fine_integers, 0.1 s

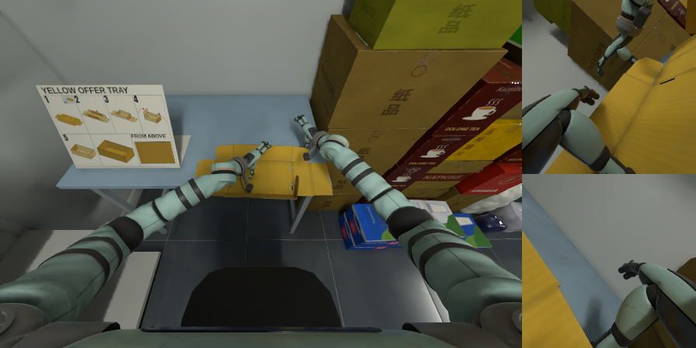R 683 -166 856, 51 19 -84, 79 28 54, 81, tips 13 -31 89, 18 110 90, 4 110 91. L 559 2 833, 41 -29 -87, -70 51 -50, 81, tips 14 32 89, 18 -110 90, 3 -111 91. Base. Head 0 49. Camera 127 -1 1371, 57 0 -82, 0 -100 0
68328,-16644,85611,15780,22365,6661,8060,1296,-3129,8879,1814,11025,8979,351,11040,9083,55944,225,83295,-12855,25161,-6760,8060,1369,3191,8908,1766,-10987,8952,333,-11078,9111,0,0,0,15,8499

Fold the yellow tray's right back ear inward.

64980,-16310,85318,15783,22356,6643,8060,1299,-3162,8896,1817,11003,9005,347,11013,9107,55956,268,82512,-12798,24911,-7122,8060,1523,3419,8697,1764,-10989,8948,336,-11073,9116,3,1,2,18,8497
